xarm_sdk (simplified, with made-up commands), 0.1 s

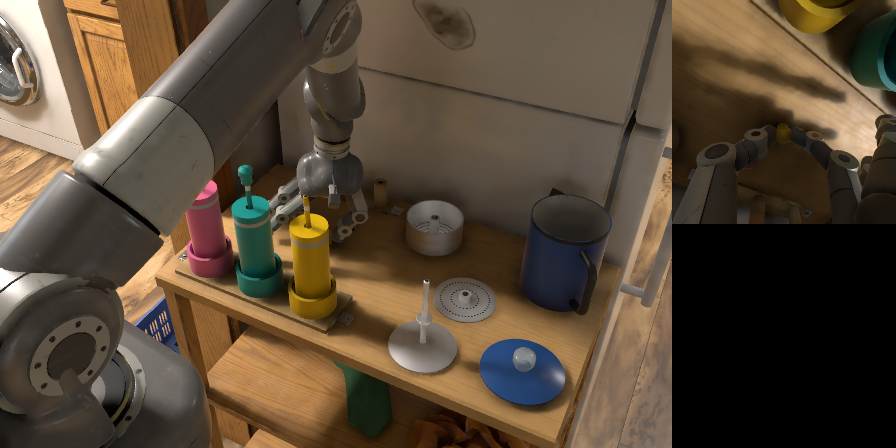R 657 170 29, -6 7 -100, -62 78 9, 15, tips 0 -21 175, 30 118 162, 0 17 178, -30 119 162. Base. Camera -95 -447 823, 61 48 -62, 60 -80 -3
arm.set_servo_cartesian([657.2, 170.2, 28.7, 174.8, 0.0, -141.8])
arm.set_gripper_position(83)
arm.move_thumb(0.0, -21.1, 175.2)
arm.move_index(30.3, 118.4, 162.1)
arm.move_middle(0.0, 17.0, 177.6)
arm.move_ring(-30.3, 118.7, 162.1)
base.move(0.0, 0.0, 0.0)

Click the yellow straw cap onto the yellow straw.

arm.set_servo_cartesian([657.3, 170.2, 29.6, 174.8, 0.0, -141.8])
arm.set_gripper_position(2)
arm.move_thumb(0.0, 5.0, 162.8)
arm.move_index(30.3, 110.4, 168.1)
arm.move_middle(0.0, -22.1, 155.0)
arm.move_ring(-30.3, 110.7, 168.1)
